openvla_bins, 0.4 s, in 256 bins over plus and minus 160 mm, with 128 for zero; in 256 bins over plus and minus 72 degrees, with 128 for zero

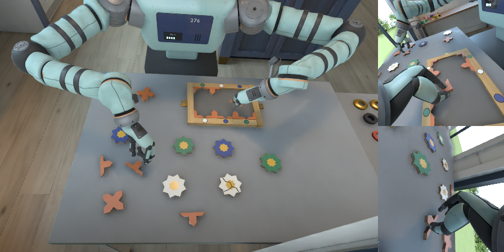R -140 90 633, -27 77 58, 84 48 -25, 18, tips 13 18 104, 13 61 105, 6 36 62. L 173 -83 759, -6 16 99, 95 -31 11, 0, tips 13 -31 104, 13 -48 105, 5 -38 52. Base. Camera 1482, 7 -56 -83

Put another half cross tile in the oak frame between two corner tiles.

123 136 131 126 128 129 57 128 128 128 128 128 128 128 128 128 160 94 164 127 142 143 0 128 128 128 128 128 128 128 128 128 128 128 128
